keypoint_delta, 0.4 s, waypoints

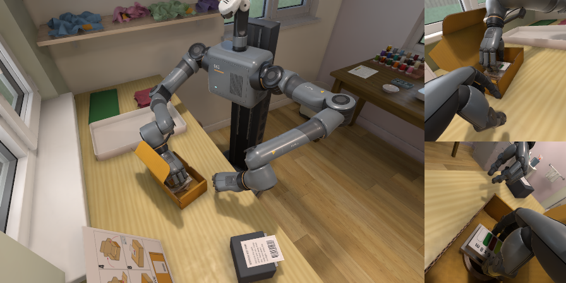R -162 737 566, -1 100 -1, 71 0 -70, 47, tips 17 13 123, 26 76 124, 6 75 124, -15 74 121. L 28 703 509, -7 90 42, 100 7 1, 15, tips 17 -24 124, 25 -69 125, 6 -44 75, -13 -40 67. Base. Camera 783, -1 69 73, 100 2 0

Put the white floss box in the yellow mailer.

R500501500510501489489501509t500508499i500496499m500498500r500498499 L500500500505500500496500500t499500500i500500500m500500500r500500500 B500500500
